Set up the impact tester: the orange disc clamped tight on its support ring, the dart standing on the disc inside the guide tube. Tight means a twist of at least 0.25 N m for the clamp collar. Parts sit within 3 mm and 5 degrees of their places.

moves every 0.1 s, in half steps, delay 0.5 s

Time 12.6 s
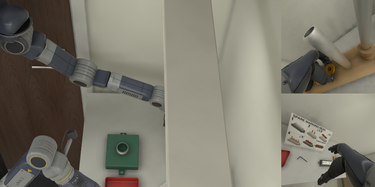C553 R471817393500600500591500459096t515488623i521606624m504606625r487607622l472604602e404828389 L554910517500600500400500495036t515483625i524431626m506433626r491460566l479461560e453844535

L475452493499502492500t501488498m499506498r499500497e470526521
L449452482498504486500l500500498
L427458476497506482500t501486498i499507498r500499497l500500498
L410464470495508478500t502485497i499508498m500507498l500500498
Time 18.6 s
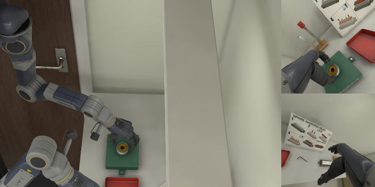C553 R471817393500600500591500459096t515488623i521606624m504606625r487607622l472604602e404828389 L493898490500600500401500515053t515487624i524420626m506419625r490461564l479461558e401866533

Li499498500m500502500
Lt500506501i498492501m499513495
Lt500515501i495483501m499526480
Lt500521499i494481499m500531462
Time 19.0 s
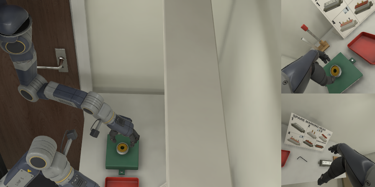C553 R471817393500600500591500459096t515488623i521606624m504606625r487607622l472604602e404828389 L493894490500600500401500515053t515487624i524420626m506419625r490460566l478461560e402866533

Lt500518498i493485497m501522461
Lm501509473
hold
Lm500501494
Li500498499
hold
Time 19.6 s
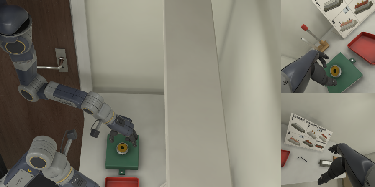C553 R471817393500600500591500459096t515488623i521606624m504606625r487607622l472604602e404828389 L493894490500600500401500515062t515502625i519402626m505447603r490460566l478461560e402866533

hold
hold
hold
hold
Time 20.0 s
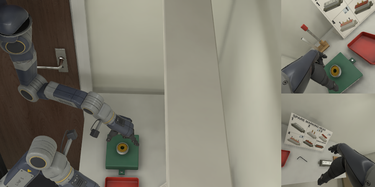C553 R471817393500600500591500459096t515488623i521606624m504606625r487607622l472604602e404828389 L493894490500600500401500515070t515512623i515397624m506456576r490460566l478461560e402866533

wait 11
L501498502t500498501i501500500
L514490514498500494500t500486501i500508500
L533484528497498486500t500484500i500510500
L554492543495496478500t500487498i500509498
L572502555496494474500t500491493i500510489
L581506560496492474500t500489485i500511483
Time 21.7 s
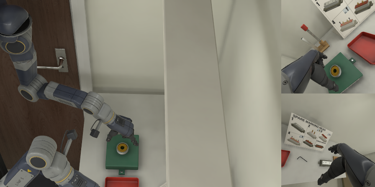C553 R471817393500600500591500459096t515488623i521606624m504606625r487607622l472604602e404828389 L493894490500600500401500515069t515512623i515399625m506457574r490460566l478461560e402866533

L583508559496492476500t501491493i500505497
L583510559502492484500t500494498i500504500m500500498r500500498l501500498e547496520
L583512559508492493500t500500496i500501497m500499500r499500500l501500500
L587514559514490503500t500498496i501504496l500500499
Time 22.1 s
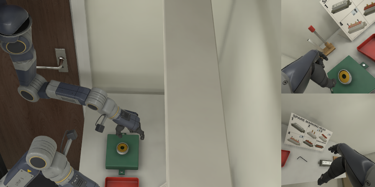C553 R471817393500600500591500459096t515488623i521606624m504606625r487607622l472604602e404828389 L502893497512599498402512513046t515495623i515411624m506457574r490460566l478461560e402866533

L587516555518490512500t500494496i501506497m500500497r500499498l500500498
L584516552523490519500t500501497i500499496m500500501r500500501l500500501
L578516548522490523500t500501501i500499499m500500501r500500501l500500501
L574518543522490523500t500504499i499496498
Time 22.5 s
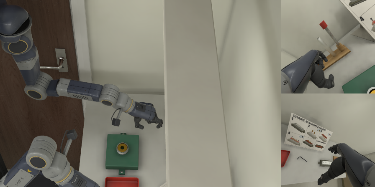C553 R471817393500600500591500459096t515488623i521606624m504606625r487607622l472604602e404828389 L521895509525597499404525507030t516484614i515421616m506457573r490460565l479461559e407865535

L566520540521492519500t500502499i500498499m500500501
L541526526514494514500
L516530513507498506500
L502520504503500501500
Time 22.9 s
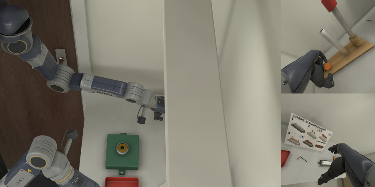C553 R471817393500600500591500459096t515488623i521606624m504606625r487607622l472604602e404828389 L540899522514598515401514503027t516482608i516424610m506456573r490460565l479461559e429859540

hold
hold
hold
hold
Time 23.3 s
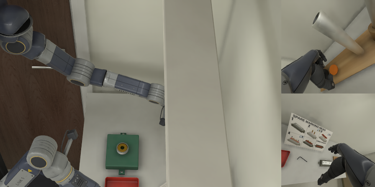C553 R471817393500600500591500459096t515488623i521606624m504606625r487607622l472604602e404828389 L552905529500596527400500498031t516485608i516421609m506456574r490460566l478461559e450846538

hold
hold
hold
hold
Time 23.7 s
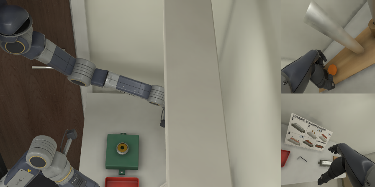C553 R471816393500600500591500459096t515488623i521606624m504606625r487607622l472604602e404828389 L552906530500596528400500498031t516485608i516421609m506456574r490460566l478461559e451845537

hold
hold
L497498499
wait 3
L495512504504500498500
L495528509509500496500
L496532510
L497526510503500497500
L496514506
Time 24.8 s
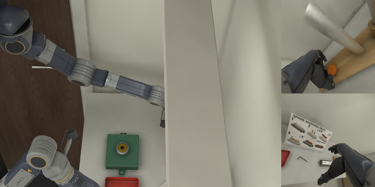C553 R471817393500600500591500459096t515488623i521606624m504606625r487607622l472604602e404828389 L552907530500596528400500499031t516485608i516421609m506456574r490460566l478461559e451845537

hold
hold
L498496501
hold
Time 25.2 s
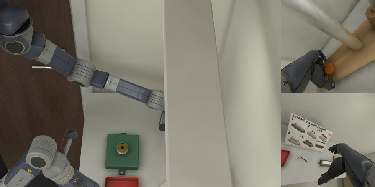C553 R471817393500600500591500459096t515488623i521606624m504606625r487607622l472604602e404828389 L552912532501595532400502498031t516485608i516421609m506456574r490460566l478461559e451846536

hold
hold
Lt501495499i501505499
hold
hold
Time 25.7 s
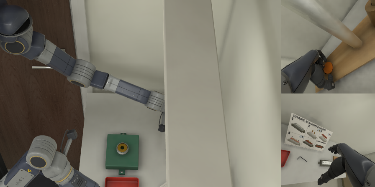C553 R471817393500600500591500459096t515488623i521606624m504606625r487607622l472604602e404828389 L552914532502595532400502498031t516485608i516421609m506456574r490460566l478461559e451846536

Lt500496499i500505500
Li500505500
Li500505500
Lt500501500i500501499
Lt500498499i500503498m500500497r500500498l501500498
Lr500500497
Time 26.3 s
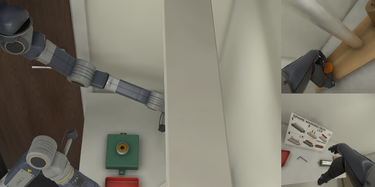C553 R471817393500600500591500459096t515488623i521606624m504606625r487607622l472604602e404828389 L552914532502595532400502498025t517481607i517426608m506456574r490460566l478461559e451846536

Lt501496499i501504499m500500497r500500497l501500497
Lm500500497r500500497
Lt500497499m500500497r500500497l500500498
L496490500m500500497r500500497l500500498
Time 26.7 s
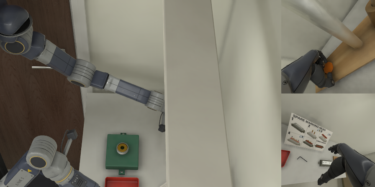C553 R471817393500600500591500459096t515488623i521606624m504606625r487607622l472604602e404828389 L552913532502595532400503499022t516479606i517429608m506456574r490460566l478461559e451846536

L496472500m500500497r500500497l500499498
L486456493496502495500
L463446478487504490500m501500497r500499498l500499498
L441450466481506484500
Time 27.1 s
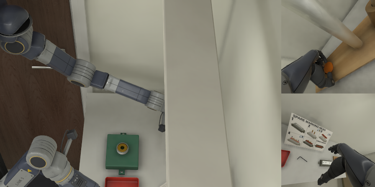C553 R471816393500600500591500459096t515488623i521606624m504606625r487607622l472604602e404828389 L552913532502595532400503499021t517478606i517429607m506456571r490460562l479461556e451846536

L427464459478508479500e407554515
L419478451476510479500m500499499r500498499e398550503
L415482446475512480500
L414482444476510484500
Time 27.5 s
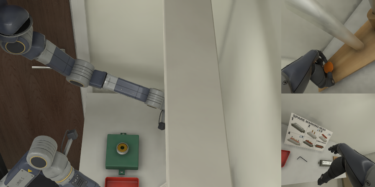C553 R471817393500600500591500459096t515488623i521606624m504606625r487607622l472604602e404828389 L551908531504595531400504499021t517478606i517429608m506456567r490460559l478460554e448848538

L414482442481510491500
L413484441487510499500
L415486440490508508500
L415490440496508517500
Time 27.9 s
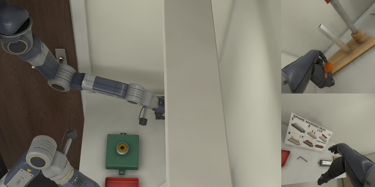C553 R471816393500600500591500459096t515488623i521606624m504606625r487607622l472604602e404828389 L537900522518597515402518503021t517478606i517429608m507456564r490459558l478459552e427860540

L417492439502508525500
L419496440505508528500
L425506444505506528500
L441518455505504524500
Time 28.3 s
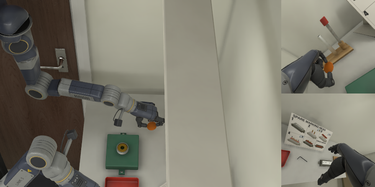C553 R471817393500600500591500459096t515488623i521606624m504606625r487607622l472604602e404828389 L519896509526596499404526508021t517478606i517429608m507455564r490457557l478459552e406866535

L469530476
L489532494500502504500
hold
hold
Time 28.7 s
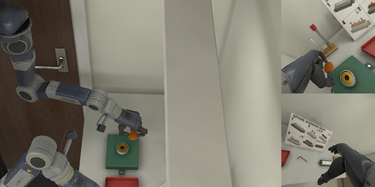C553 R471817393500600500591500459096t515488623i521606624m504606625r487607622l472604602e404828389 L500895496511599498401511513021t517478606i517429608m507455564r490457557l478459552e400866533

L498500501
hold
hold
hold
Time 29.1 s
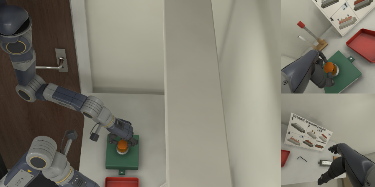C553 R471817393500600500591500459096t515488623i521606624m504606625r487607622l472604602e404828389 L492900490500600500401500515021t517478606i517429608m507455564r490457557l478459552e400866533

hold
hold
hold
L499498503
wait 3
L499512503
L500522504
L498524505
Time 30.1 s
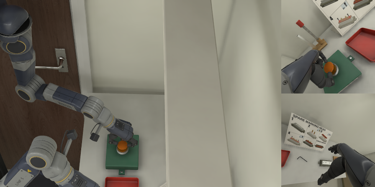C553 R471817393500600500591500459096t515488623i521606624m504606625r487607622l472604602e404828389 L492901490500600500401500515021t517478606i517429608m507455564r490457557l478459552e400866533

L497520503
L499512503
hold
hold
hold
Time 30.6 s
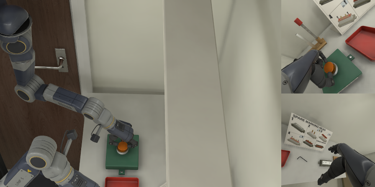C553 R471817393500600500591500459096t515488623i521606624m504606625r487607622l472604602e404828389 L492904491500600500401500515021t517478606i517429608m507455564r490457557l478459552e399866533

hold
hold
hold
Lt500499500i500503500
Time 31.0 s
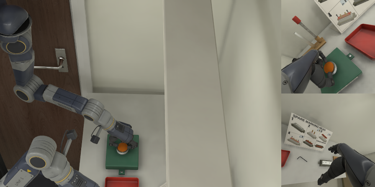C553 R471816393500600500591500459096t515488623i521606624m504606625r487607622l472604602e404828389 L492906491500600500401500515021t517478606i517429607m507455564r490457557l478459552e398866533

Lt500501500i500501500
Lt500502500i500498500
Lt500503500i500497500
Lt499504500i499495500
Lt499505501i499494501m500501503r500500502l500500502
Lt498505501i499495500m500501505r500502503
Lt499504501m500500506r500503504l501501505
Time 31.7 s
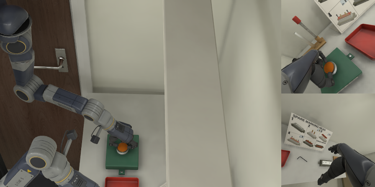C553 R471817393500600500591500459096t515488623i521606624m504606625r487607622l472604602e404828389 L492906491500600500401500515022t517479607i517429607m507455564r490457557l478459552e398866533

Li500499500m500500506r500502504
Lt501499499m499500505r500501503l500500503
L498490501r500500502l500500502
L498474501t500499500r500500502
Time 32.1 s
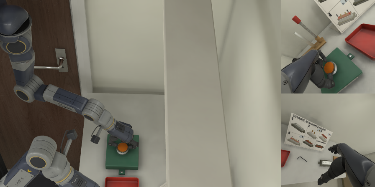C553 R471817393500600500591500459096t515488623i521606624m504606625r487607622l472604602e404828389 L493906491500600500401500515028t516482607i516424608m507456566r490458558l478459553e398866533

L498466501m500500501r500500502
L498464501r500500502l500501501
L498472501
hold
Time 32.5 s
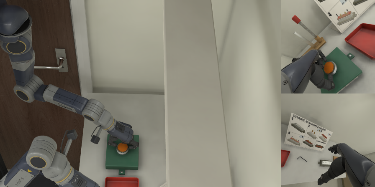C553 R471817393500600500591500459096t515488623i521606624m504606625r487607622l472604602e404828389 L492906491500600500401500515031t516485607i516422607m506456573r490460563l478460558e398866533

hold
hold
Lt501500501i500499502m500500501
Lt502504507i500494510m500499511
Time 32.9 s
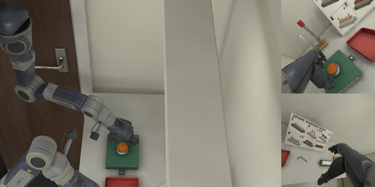C553 R471817393500600500591500459096t515488623i521606624m504606625r487607622l472604602e404828389 L492900491500600500401500515030t516484607i516422607m506456574r490460565l478461559e399866533

Lt502513514i502483516m499489532
Lt498522514i505479513m499459546
Lt499522508i505484506m501446537
Li505494501m502452516
Lt500505500i503496500m501473502
Lt499502499
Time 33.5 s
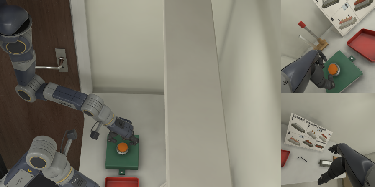C553 R471817393500600500591500459096t515488623i521606624m504606625r487607622l472604602e404828389 L492899491500600500401500515032t516485610i516419612m506456578r490460566l478461559e400866533

Lt499501500
hold
hold
hold
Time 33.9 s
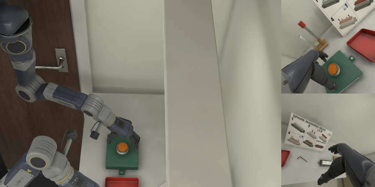C553 R471817393500600500591500459096t515488623i521606624m504606625r487607622l472604602e404828389 L492899491500600500401500515094t516510623i522397625m506404626r490460566l478461559e400866533

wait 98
Li499500500m500511500
Li496500500m499539491
Li493500500m499557468
Li493500500m500546453
Lm501522462
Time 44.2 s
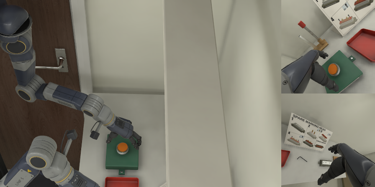C553 R471817393500600500591500459096t515488623i521606624m504606625r487607622l472604602e404828389 L492899491500600500401500515096t515512623i523394624m506394625r490460566l478461559e400866533

hold
Lm501501494
hold
Lt500495501i500506501
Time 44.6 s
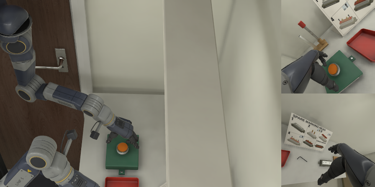C553 R471817393500600500591500459096t515488623i521606624m504606625r487607622l472604602e404828389 L492899491500600500401500515077t515512623i518394624m505445604r490460566l478461559e400866533

Lt500489501i500512501
Lt500487501i500512501
Lt500489498i500507498
Lt500489492i500508489
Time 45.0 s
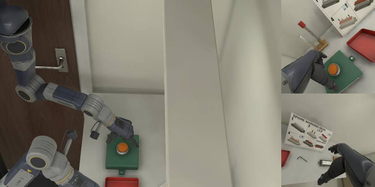C553 R471817393500600500591500459096t515488623i521606624m504606625r487607622l472604602e404828389 L492899491500600500401500515071t515512623i515396624m506457575r490460566l478461559e400866533

Lt500487484i500511483
Lt501490493i500505497m500500499r500499500
Lt499501499i500498500
Lt500500496i501501496
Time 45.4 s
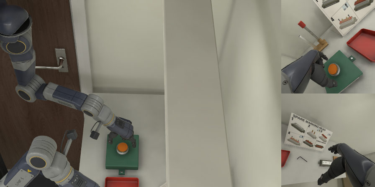C553 R471817393500600500591500459096t515488623i521606624m504606625r487607622l472604602e404828389 L492899491500600500401500515052t515500624i515409626m507457575r490460566l478461559e400866533

Lt500498496i501504496
Lt500501498i500499499
Lt499501501i499499500
Lt500498500i500503498m500500499r500500499l501500499
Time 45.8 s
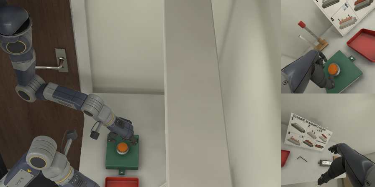C553 R471817393500600500591500459096t515488623i521606624m504606625r487607622l472604602e404828389 L492899491500600500401500515033t516485614i515418616m507457574r490460566l478461559e400866533

Lt500499498i500501497m499500500r500500501l501500500
Lt500498499i500501500r499500500
Lt500501499i500498500m500500501r500500501
L498498501500498500500t500499500i500502499m500500499r500500499l500500499
L500500500500490500500t500497500i500504499m501500497r500500497l500500497
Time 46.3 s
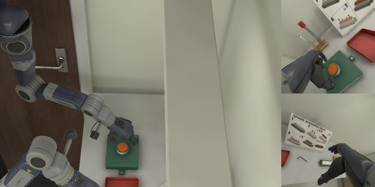C553 R471817393500600500591500459096t515488623i521606624m504606625r487607622l472604602e404828389 L492899491500600500401500515034t515487611i515420612m507457574r490459566l478461559e400866533

L500500500500480500500m500500497
L498502501500472500500t500502500i500498500m500500502r500500501l500500501
L498502501500468500500t500501500i500499499m500500502r500500502l500500502
L498500501500464500500t500499500i500501499m500500498r500499498l500499499
L498500501500464500500r500500497l501500497
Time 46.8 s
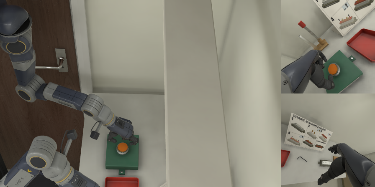C553 R471817393500600500591500459096t515488623i521606624m504606625r487607622l472604602e404828389 L492899491500600500401500515031t515485610i515421611m506457574r490460566l479461559e400866533

L498502501500464500500t500498499m500500497r500500497l501499497
L498502501502462499500m500500497r500500497l501499498e542496502
L497502499502462499500m500500497l500500498
L498502501500464500500m500500497r500500497l500500498
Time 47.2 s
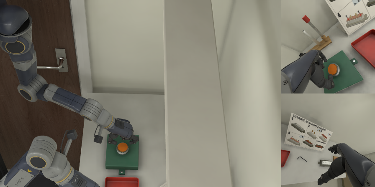C553 R471817393500600500591500459096t515488623i521606624m504606625r487607622l472604602e404828389 L492899491500600500400500495030t515485610i516422610m506457573r490460565l479461559e402866534

L497502499500464500500t500504500i499497500m500500506r500500506l500501505
L498500501500464500500t500501500i500499500m500500506r500500505l500501505
L500500500500466500500t500499499i500501499m500499501r500499501l500500501
L500502500500468500500m500500497r500500497
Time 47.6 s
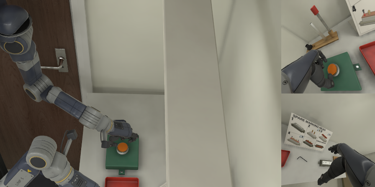C553 R471817393500600500591500459096t515488623i521606624m504606625r487607622l472604602e404828389 L492900491500600500405500468026t515482609i516424609m506457569r490459561l479460555e409866534

L498500501500476500500t501502499i500498499m500500499r499500500l501500500
L498500501499484503500m500500504r500501503l500500502
L498500501r500500504
Lt500501500i500499500r500500502l500500502
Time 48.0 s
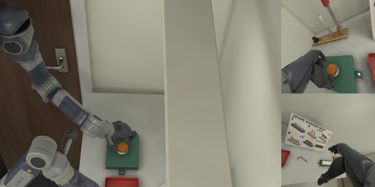C553 R471817393500600500591500459096t515488623i521606624m504606625r487607622l472604602e404828389 L492901490501600500418501443029t515484609i516423609m506457572r490460564l479461558e417864532

Lr500500501
hold
L498502501
L498510501
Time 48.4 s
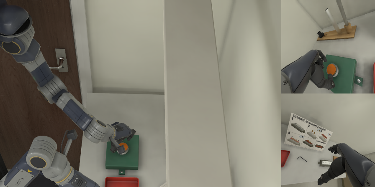C553 R471817393500600500591500459096t515488623i521606624m504606625r487607622l472604602e404828389 L492901490500600500430500428030t516484608i516422608m506457571r490460564l479461558e422863530

L497520503501500497500
L497522503
L496518502
L498510501
hold
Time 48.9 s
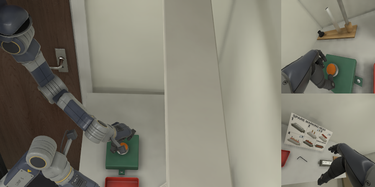C553 R471817393500600500591500459096t515488623i521606624m504606625r487607622l472604602e404828389 L492901490499600500431500428031t516485608i516421608m506456574r490460566l479461559e422863530

hold
Lt500499499i500501499
Lt500496498i500505499
Lt500496499
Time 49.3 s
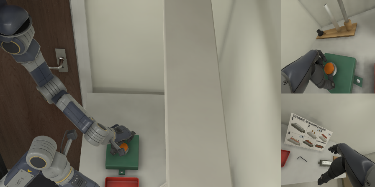C553 R471817393500600500591500459096t515488623i521606624m504606625r487607622l472604602e404828389 L492906490500600500431501428031t516485608i516421608m506456574r490460566l479461559e421863530

Lt501495499i501505500
Lt500500499i501505500
Lt500501500i501505500
Lt500501500i500505500
Li500505500
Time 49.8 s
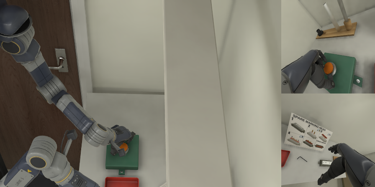C553 R471817393500600500591500459096t515488623i521606624m504606625r487607622l472604602e404828389 L492906490500600500431501428028t516483607i516424607m506456574r490460566l479461559e421863530

Li500505500
Lt500497499i500501499
Lt500496500i500502499m500500497r500500497l500500498
Li500503499l501500497
